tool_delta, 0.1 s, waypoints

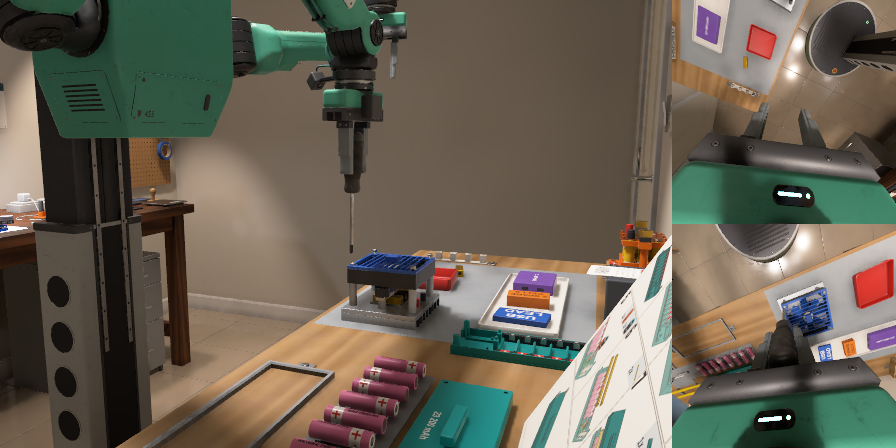R 28 50 949, -1 100 0, 58 0 82, 29. L 96 -132 1276, -1 100 -1, -98 0 17, 45. Base. Camera 309, 0 15 99, 100 1 0

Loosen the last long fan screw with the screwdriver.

R498501506500500500471 L500500500500501500500 B500500500
